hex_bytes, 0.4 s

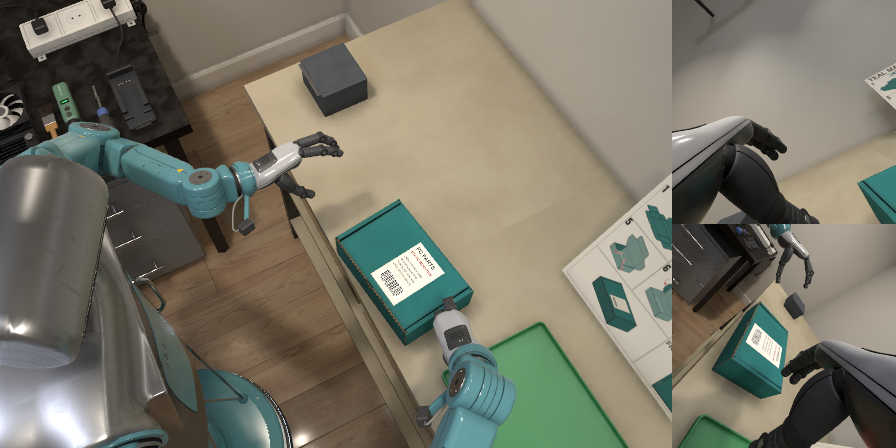R 136 1036 315, 22 97 12, -26 -6 96, 83, tips 15 -2 124, 21 96 126, 4 96 125. L -85 1038 649, 69 70 17, -54 66 -51, 83, tips 15 3 124, 21 -95 126, 4 -96 126. Base. Camera 1209, -5 89 46, 100 6 0

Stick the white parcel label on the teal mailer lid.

done
